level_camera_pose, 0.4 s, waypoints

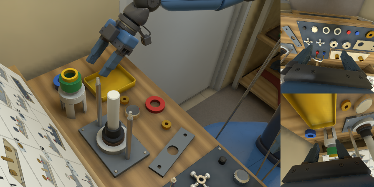R -77 592 644, -56 71 -44, 62 0 -79, 54. L 337 519 306, -23 96 -15, 54 0 -84, 94. Base. Camera 703, 5 73 68, 100 -6 0
R481648411444571456562500421054 L584630327477596485554500416094 B500500500

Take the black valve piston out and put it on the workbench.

R500647376444571456562500422054
